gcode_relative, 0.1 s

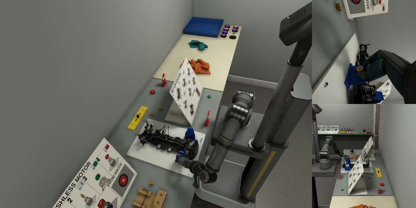R 300 342 49, 31 -57 -76, 92 -1 38, 4, tips 12 28 104, 13 53 104, 6 37 55. Base. Camera 133 944 1066, 32 -66 -68, -92 -39 -6

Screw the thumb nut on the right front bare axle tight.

G91 G1 X-0.2 Y-0.1 Z0.4 A-0.1 B-0.2 C0.2 S0.0
M100 (thumb) -1.0 -7.9 3.5
M100 (index) -1.0 6.4 3.0
